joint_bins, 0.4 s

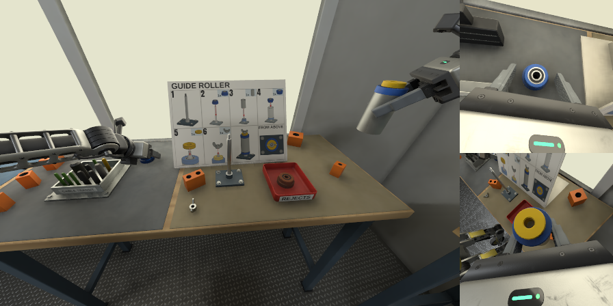R joints 114 71 -88 80 -53 84 -44, 485 -345 1046, 35 62 -71, 87 -50 0, 50. L joints 102 57 -116 95 -123 41 57, 609 319 821, 71 0 -71, 0 -100 0, 78. Torso joints 266. Base. Head 0 34. Camera 129 0 1158, 83 0 -56, 0 -100 0

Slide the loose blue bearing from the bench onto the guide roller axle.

128 128 128 128 128 128 128 91 128 128 128 128 128 128 127 89 128 128 128 128 128 128
